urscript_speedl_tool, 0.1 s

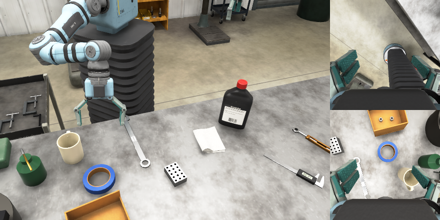R -191 579 596, -1 91 -42, -98 -9 -18, 120. L 334 451 1233, 0 100 0, -44 0 -90, 120. Camera 786, 2 65 76, 100 -3 0

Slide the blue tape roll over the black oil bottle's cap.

speedl(in_tool([0.016, -0.004, 0.166, -0.20, 0.29, 0.66]), a=5) # right
rq_move(0) # right
speedl(in_tool([0.000, 0.000, 0.000, 0.00, 0.00, 0.00]), a=5) # left
rq_move(0) # left
